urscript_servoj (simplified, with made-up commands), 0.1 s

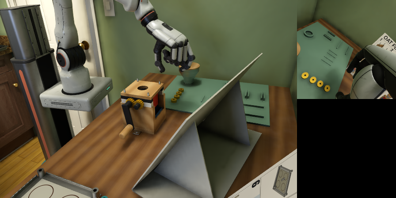R joints 20 1 107 0 43 -29, 614 -152 155, -1 0 -100, 99 -15 -1, 38, tips 22 23 173, 22 103 163, 9 62 106, -14 57 94, -31 56 84. Torso joints 409. Base. Camera 763 -972 463, -26 85 -46, 96 27 -6
servoj([0.3493, 0.0145, 1.8590, -0.0055, 0.7543, -0.5065])
rq_move(183)
set_thumb([0.022, 0.023, 0.173])
set_index([0.022, 0.103, 0.163])
set_middle([0.009, 0.062, 0.106])
set_ring([-0.014, 0.057, 0.094])
set_little([-0.031, 0.056, 0.084])
set_torso([0.409])
set_base([0.000, 0.000, 0.0000])

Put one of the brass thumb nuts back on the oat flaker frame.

servoj([0.3391, 0.0484, 1.9427, 0.0714, 0.6088, -0.4998])
rq_move(201)
set_thumb([0.022, 0.028, 0.160])
set_index([0.024, 0.096, 0.156])
set_ring([-0.014, 0.057, 0.093])
set_little([-0.030, 0.056, 0.084])
set_base([0.000, 0.000, -0.0002])
